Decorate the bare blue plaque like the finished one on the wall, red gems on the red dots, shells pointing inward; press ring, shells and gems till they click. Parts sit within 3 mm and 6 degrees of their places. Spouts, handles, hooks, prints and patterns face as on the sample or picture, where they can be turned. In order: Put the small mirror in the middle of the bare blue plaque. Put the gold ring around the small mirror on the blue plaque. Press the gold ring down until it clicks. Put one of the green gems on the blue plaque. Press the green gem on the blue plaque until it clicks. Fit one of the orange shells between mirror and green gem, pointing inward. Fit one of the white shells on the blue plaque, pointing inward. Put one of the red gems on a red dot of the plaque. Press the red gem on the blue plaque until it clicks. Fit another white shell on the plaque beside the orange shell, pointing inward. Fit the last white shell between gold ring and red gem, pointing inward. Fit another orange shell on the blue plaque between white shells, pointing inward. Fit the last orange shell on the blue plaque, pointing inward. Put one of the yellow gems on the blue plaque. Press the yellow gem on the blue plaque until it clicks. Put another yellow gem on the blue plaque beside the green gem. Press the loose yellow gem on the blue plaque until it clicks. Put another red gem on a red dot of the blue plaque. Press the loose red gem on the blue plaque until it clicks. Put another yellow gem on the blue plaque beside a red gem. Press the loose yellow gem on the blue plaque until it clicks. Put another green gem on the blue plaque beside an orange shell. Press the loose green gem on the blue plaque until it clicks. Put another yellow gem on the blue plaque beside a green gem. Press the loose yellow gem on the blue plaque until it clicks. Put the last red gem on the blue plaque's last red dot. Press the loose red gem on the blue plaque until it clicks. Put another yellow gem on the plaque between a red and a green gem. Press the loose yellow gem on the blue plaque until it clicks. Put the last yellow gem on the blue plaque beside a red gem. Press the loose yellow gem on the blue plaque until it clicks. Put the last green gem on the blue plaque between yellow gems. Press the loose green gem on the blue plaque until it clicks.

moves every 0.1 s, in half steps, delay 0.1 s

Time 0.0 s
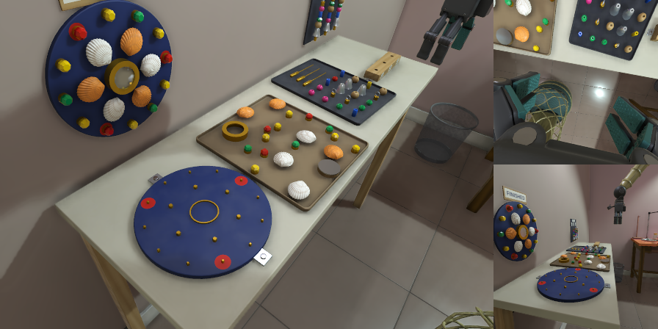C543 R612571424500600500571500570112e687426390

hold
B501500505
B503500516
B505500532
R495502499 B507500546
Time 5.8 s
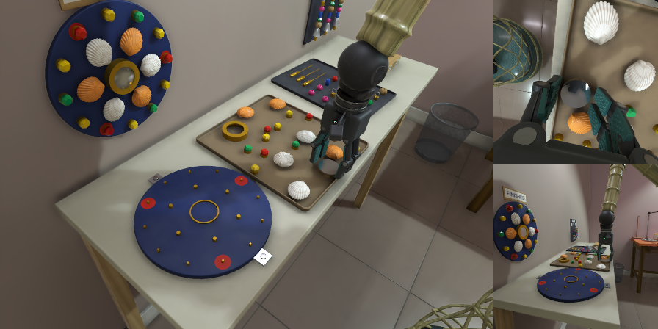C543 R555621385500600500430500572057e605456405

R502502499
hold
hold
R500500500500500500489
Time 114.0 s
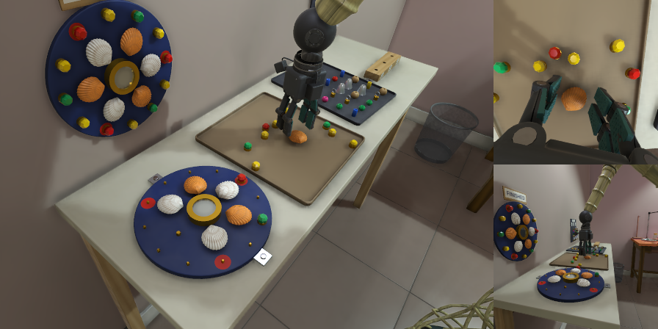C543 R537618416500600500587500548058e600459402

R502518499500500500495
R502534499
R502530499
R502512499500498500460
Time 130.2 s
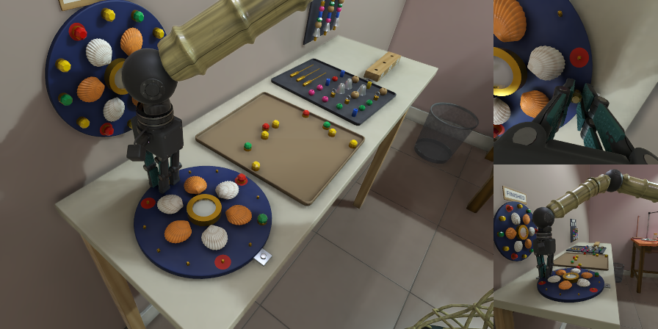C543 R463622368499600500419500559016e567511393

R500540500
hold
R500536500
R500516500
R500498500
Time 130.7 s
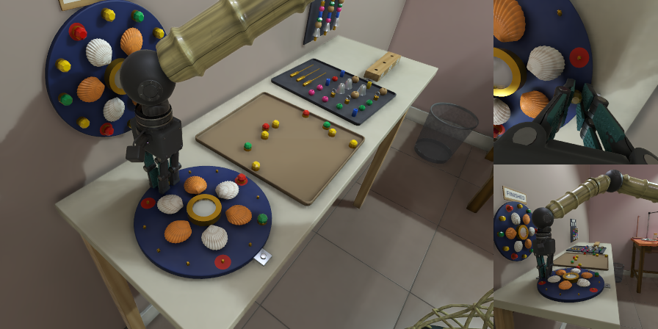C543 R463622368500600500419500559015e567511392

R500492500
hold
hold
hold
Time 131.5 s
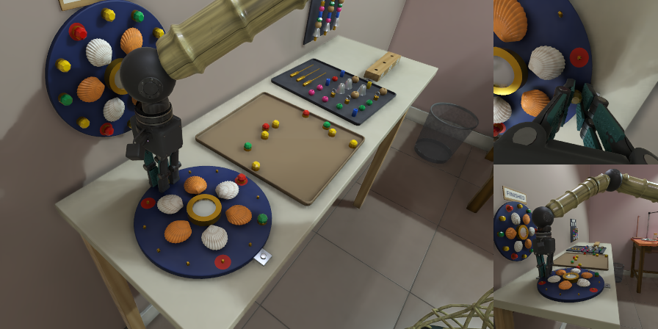C543 R463621369500600500419500558015e567510393

R500504500500500500505
hold
hold
R502496499
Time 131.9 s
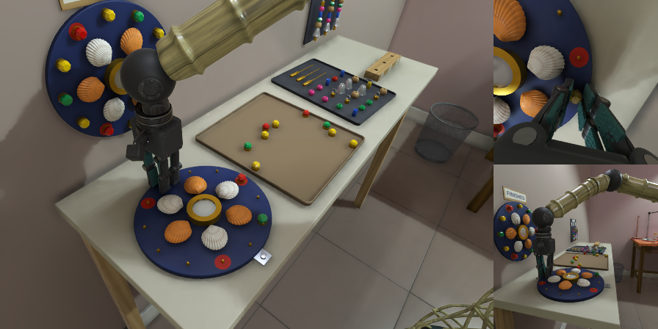C543 R463622369500600500419500558020e567510393

R502482499
R500468500e506486506
R500474500
hold
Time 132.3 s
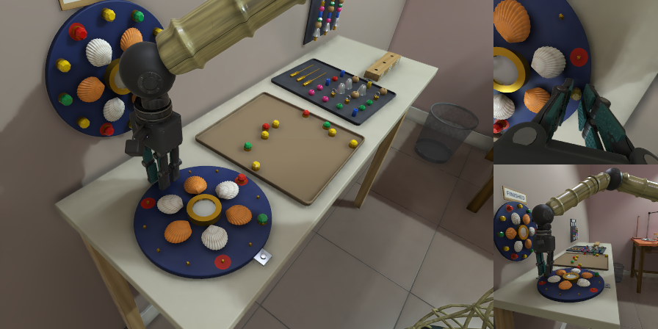C543 R463618369500600500419500558020e568508394

R500500500
R500500500500500500480
hold
hold
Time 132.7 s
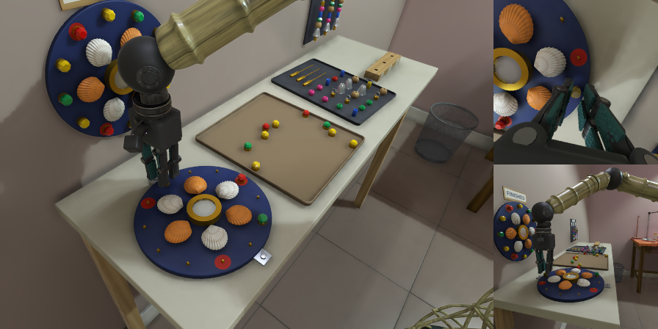C543 R463617369500600500419500558018e568507394

hold
R500502500
R500506500
R500514500
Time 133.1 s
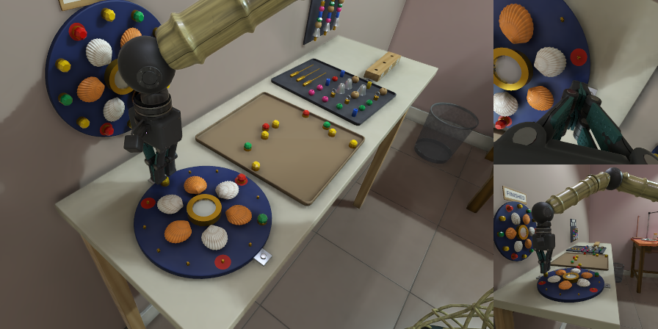C543 R463617369500600500419500558000e568508394

R501532497
R501546497
R501550497
R500548500
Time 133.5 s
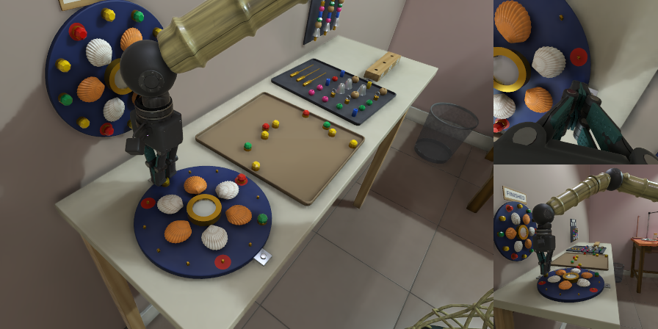C543 R463618369499600500419499558000e568509393

R500522500
R500496500
R500490500
R501490497502500499514
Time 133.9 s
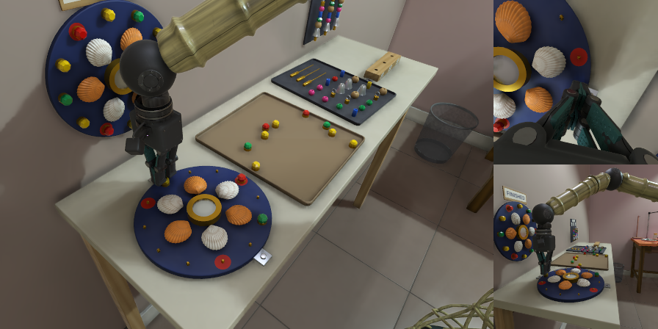C543 R463618369500600499419500558000e568508393

hold
hold
hold
R500500500
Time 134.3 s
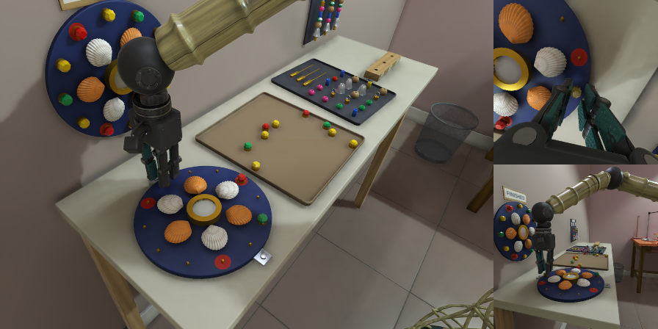C543 R463617368500600500419500558020e568507393

R500510500
R502520499
R502518499
R500508500
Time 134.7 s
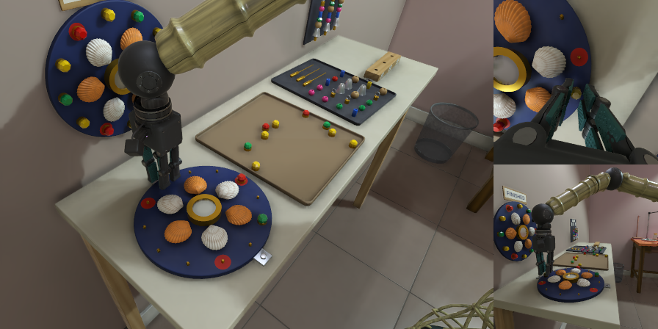C543 R463619369500600500419500558020e568509393

hold
hold
R499500498500500500480
hold
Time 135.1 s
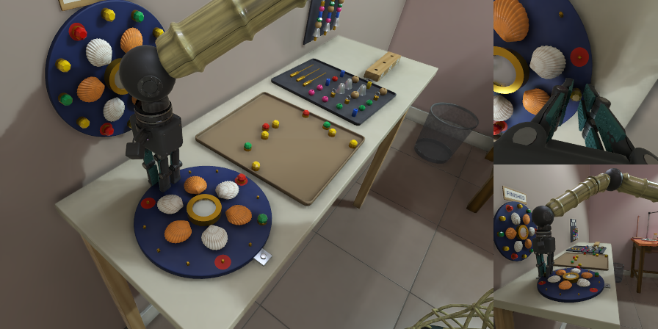C543 R463620369500600500419500558020e567509393

hold
hold
R500498500
R500494500
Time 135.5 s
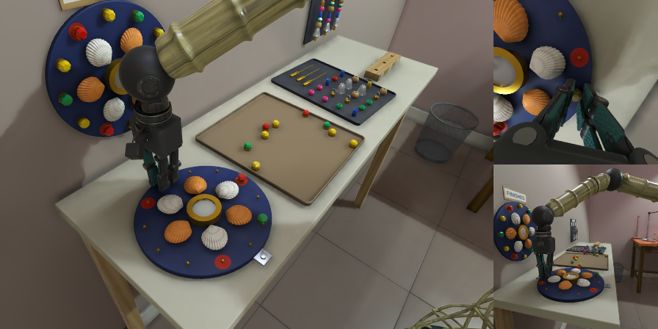C543 R463621368500600500419500558015e567509392

R500490500e502500508
R500488500e503500510
Re501496502
R500490500
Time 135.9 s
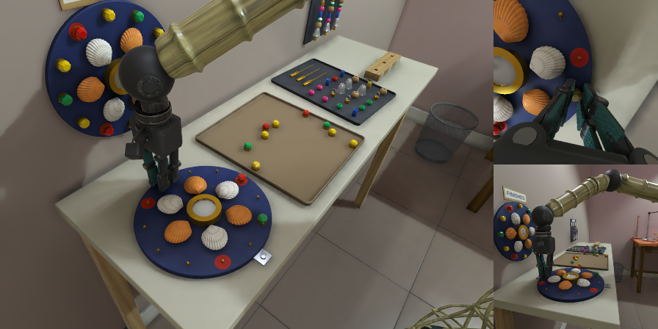C543 R463621368501600500419500558015e568510394

R500492500
hold
hold
R500492500499500503510
R500492500499500503505
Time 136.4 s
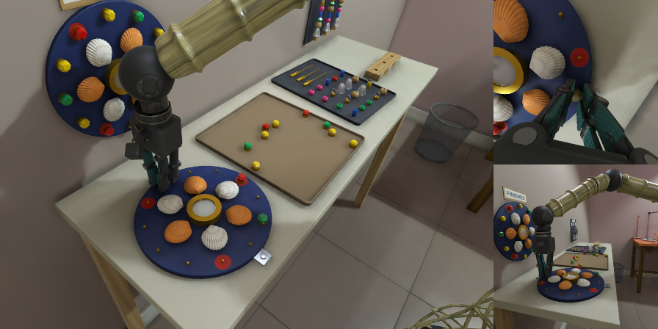C543 R463621368501600500419500558015e567510393

hold
hold
hold
hold
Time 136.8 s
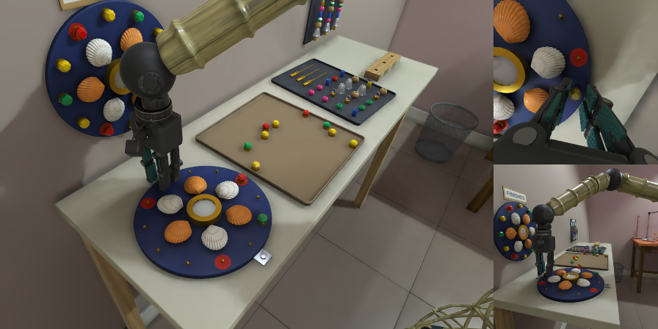C543 R463619369499600500419500558025e568509394

hold
hold
R500492500
R500476500
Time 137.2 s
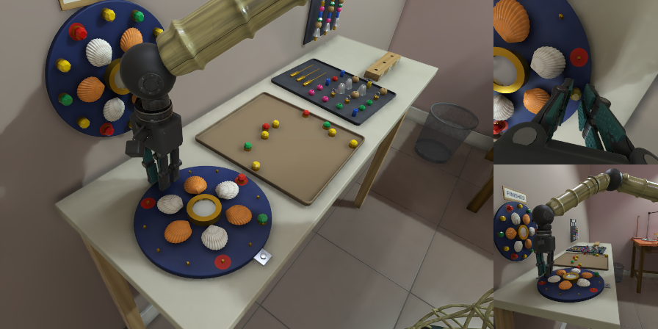C543 R463620369499600500419500558020e568509394

R517462506
R544460516
R567464528500500500512
R581476531
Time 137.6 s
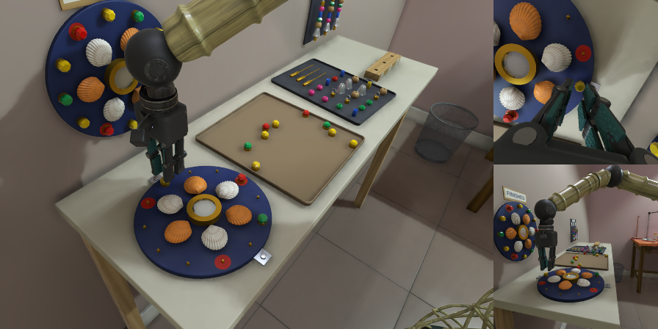C543 R467613370499600500419499558020e571501397

R585488534e549446555
R587496534e550454554
R588500536e549458548
R587502534e549460543
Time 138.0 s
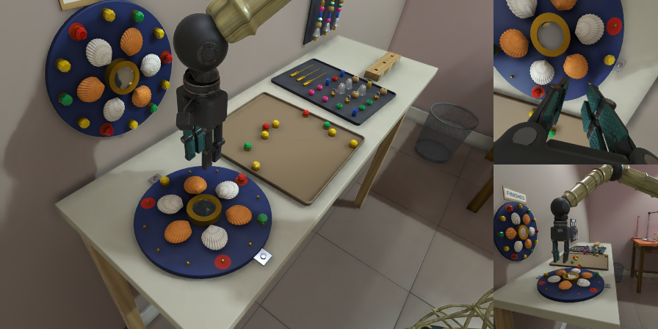C543 R485610377499600500419499558032e582488408

R587506534e546464543
R586512533e544470539
R578518531
R563522524
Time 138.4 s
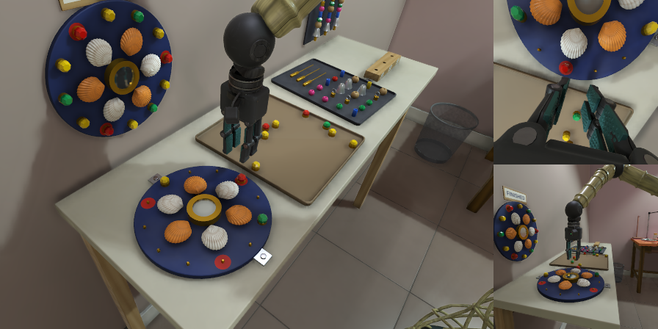C543 R505611385499600500419499558032e593480417

R541522515501500497500
R521520508
R509514504
hold
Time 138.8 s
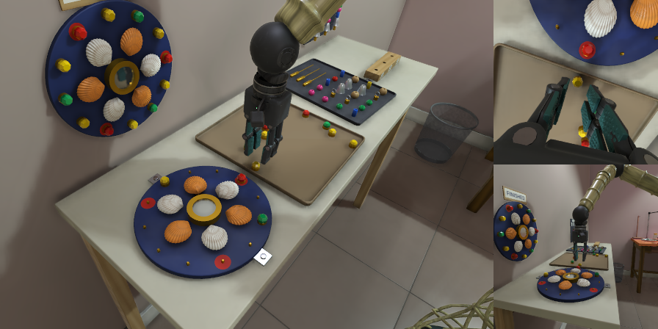C543 R514616388499600500419499558032e597478420

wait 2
R499500498
hold
R499500498
R499500498
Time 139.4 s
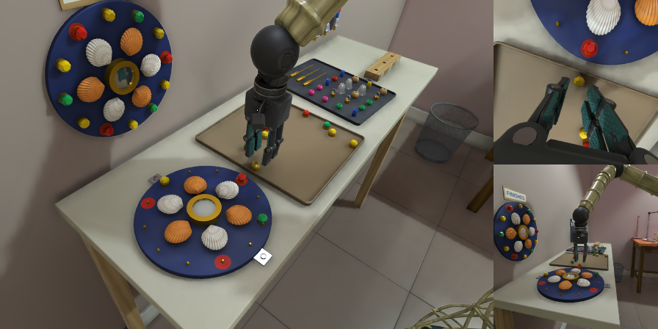C543 R515617389500600500419500558032e597478420

hold
hold
R500518500500500500492
R500532500
R497526499
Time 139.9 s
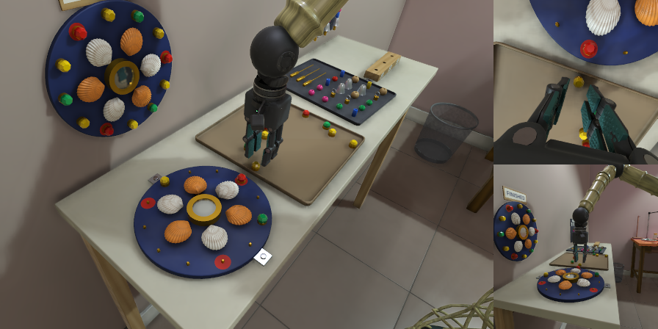C543 R515618388500600500419500558032e596479420

R498510501
R502502499
R502500499
hold
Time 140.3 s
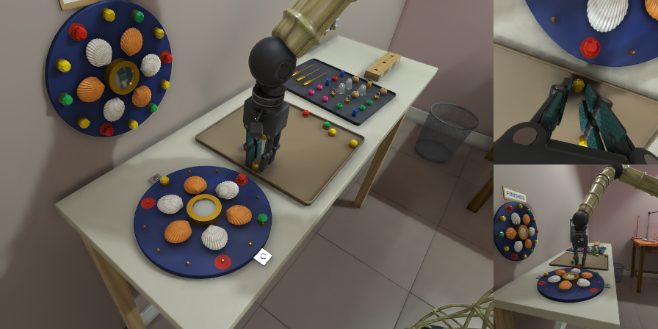C543 R514622388500600500419500558024e594481420

R500500500500500500476
hold
hold
hold
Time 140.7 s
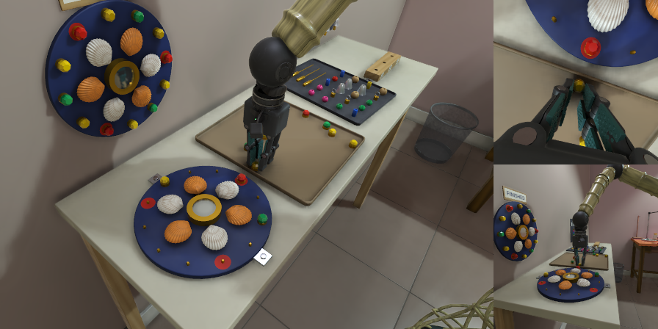C543 R514622388500600500419500558018e594481420

R500496500
R500474500
R499450494e520478507
R499444470
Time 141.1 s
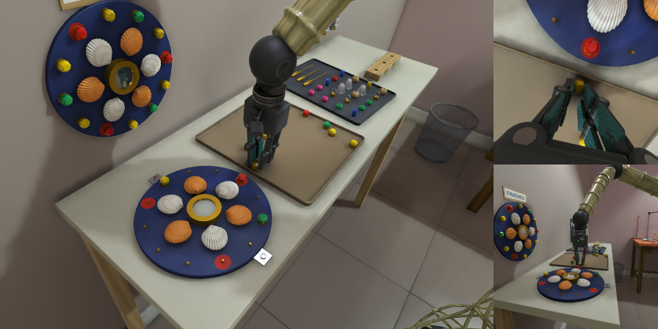C543 R514620389500600500419500558018e595480420

R497452444
R496468421
R493480409
R494488406
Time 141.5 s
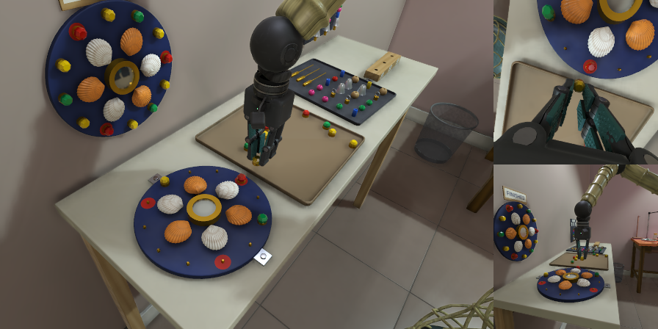C543 R514610378500600500419500558018e596473414

R495494408e472496449
R495500408
R494504406
R494508406
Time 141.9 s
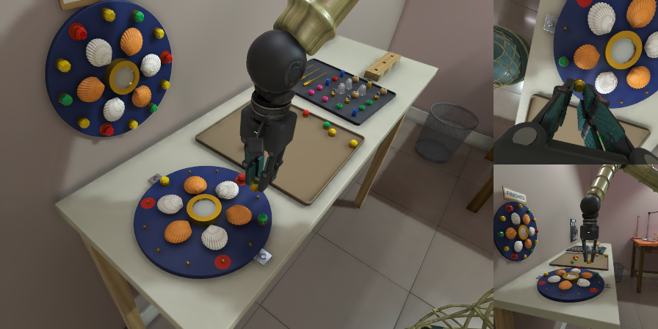C543 R512609358500600501419499558018e590471402

R494514411
R496524430
R498530453e475522473
R499528475e483522491
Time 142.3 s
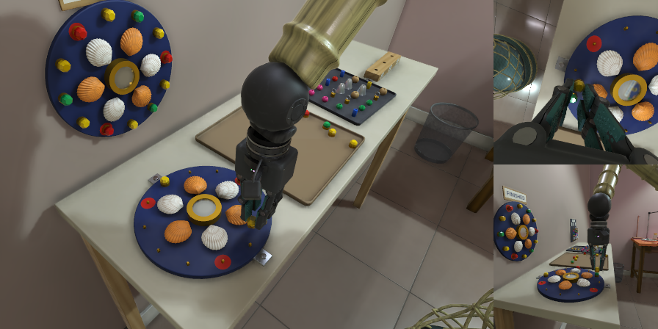C543 R511612339500600501419500558018e583472388

R500524493e488516495
R500518500e492510498
R500512500e495506499
Re499502498
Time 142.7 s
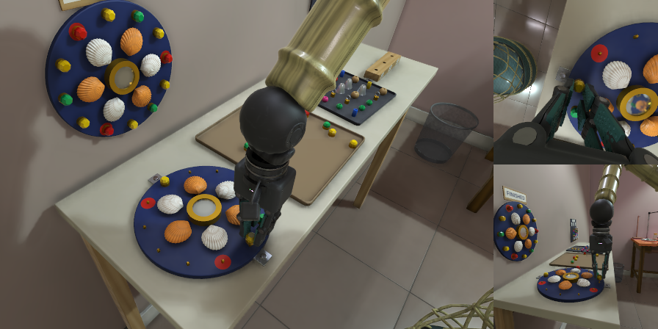C543 R511617336500600500419500558018e579476386

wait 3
R500500500
hold
hold
R501500502
hold
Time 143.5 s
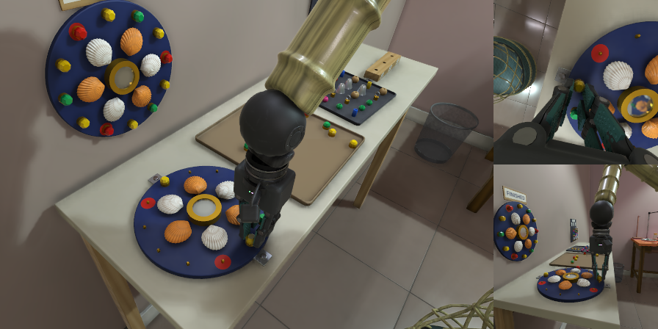C543 R511618336500600500419500558018e579477386

hold
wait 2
R501502497
R501508497
R499514498
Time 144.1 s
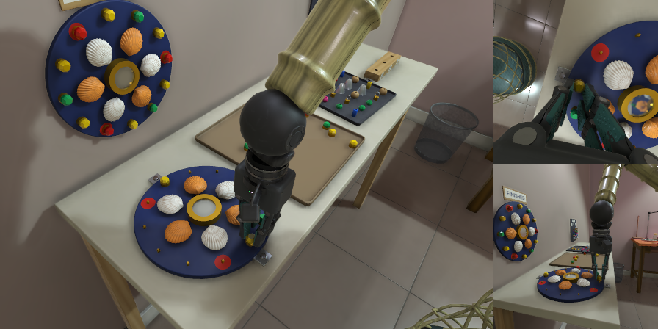C543 R511618336500600500419500558018e579477386

R500510500
hold
hold
hold
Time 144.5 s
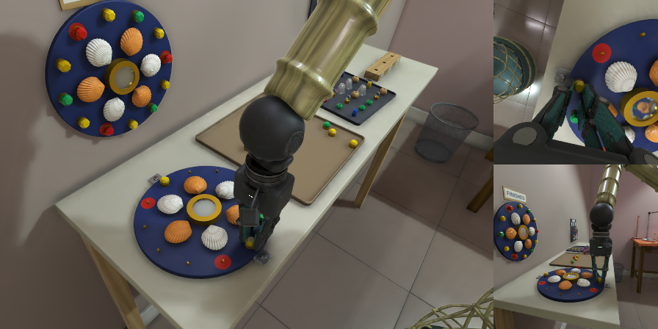C543 R511620336500600500419500558018e578478386

R500500500500500500510
R500500500500500500505
hold
hold
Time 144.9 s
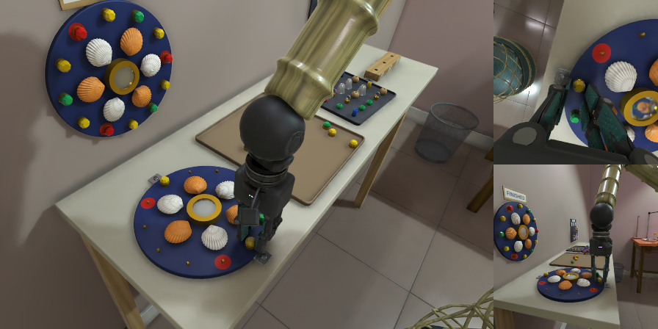C543 R511620336500600500419500558023e578478386

hold
R500488500
R500478500
R500482500
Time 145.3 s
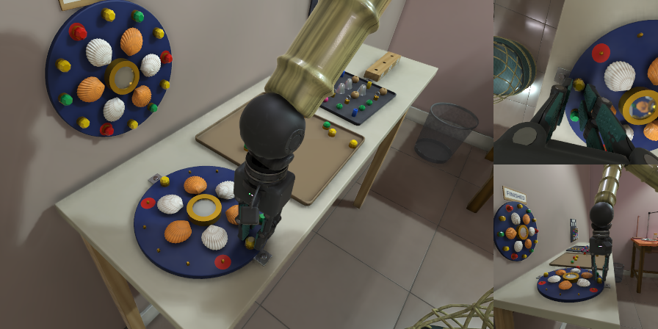C543 R511619336500600500419499558023e579477386

R502492499
hold
hold
R500500500500500500477
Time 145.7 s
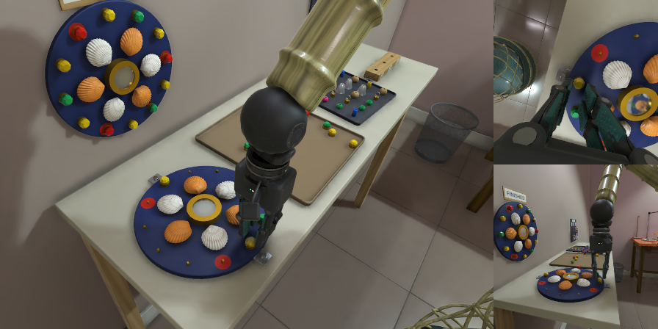C543 R511617336500600500419500558023e580476386

hold
hold
hold
hold
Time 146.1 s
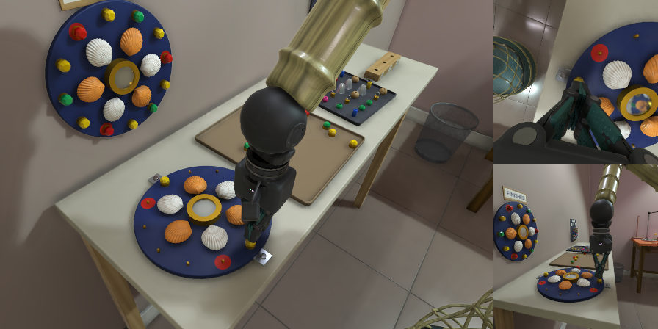C543 R511617336500600500419500558000e580476386

R500504500
R500514500
R499534498
R502550499
R502556499
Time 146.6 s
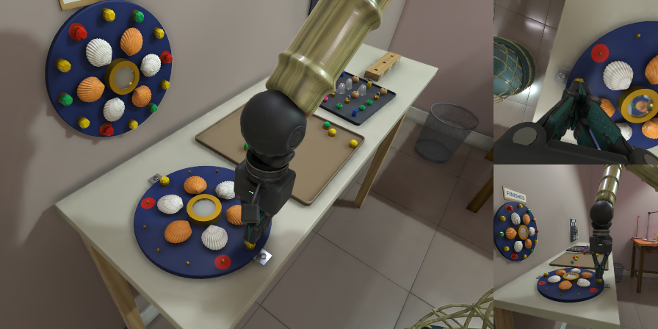C543 R511619336499600500419499558000e579477386

R500554500
R500526500
R499496498
R499490498504500495500
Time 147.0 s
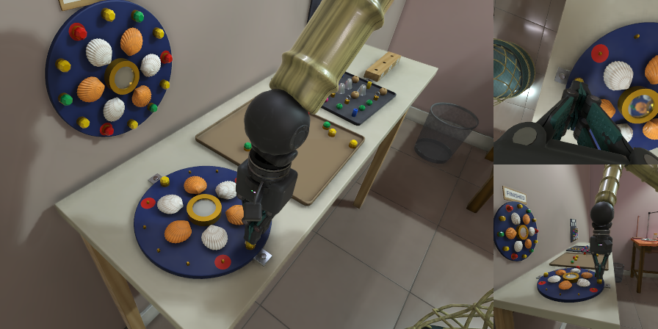C543 R511619336498600498419499558000e579477387

R500492500
hold
hold
R504484511
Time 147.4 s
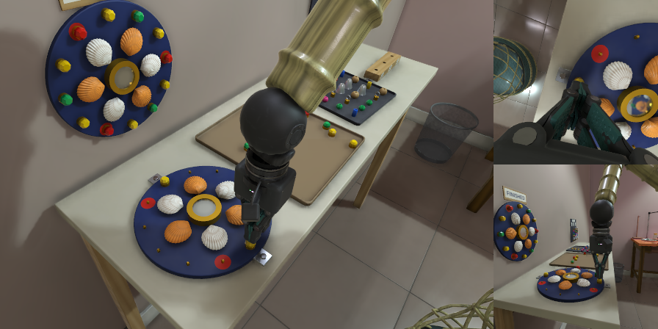C543 R511618336500600500419500558000e580476385

R510470529e523482531
R520468558e533480552
R528478583500500500531e540480565
R532484597
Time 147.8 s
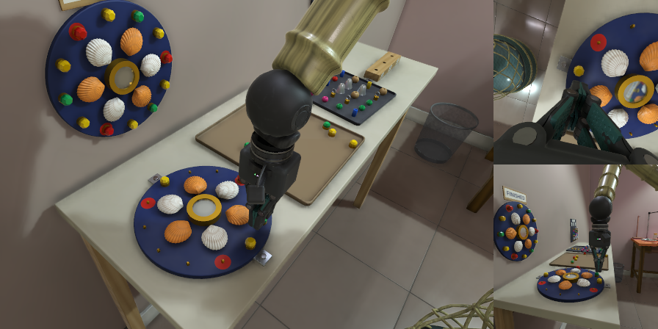C543 R513613343500600500419500558000e584472392

R536488602
R536492602
R535494603e550494573
R535498603e551500575
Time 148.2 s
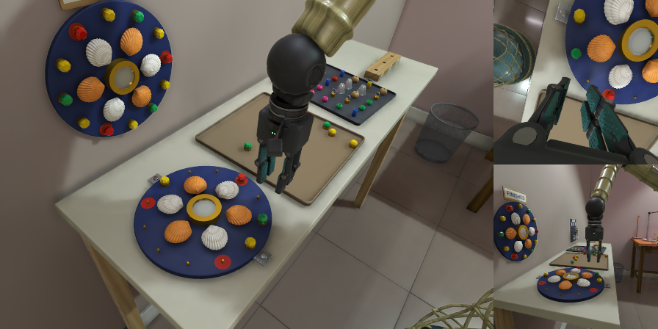C543 R521610364499600500419499558031e595468407

R535498603
R535500603
R535500603
R536502602e555508563
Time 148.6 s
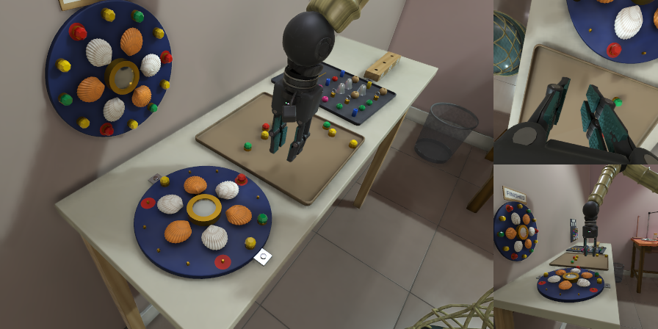C543 R529610387499600500419500558031e607468422

R536504602e556512564
R535506603e555514558
R535508603e555514554
R535512603e554518552
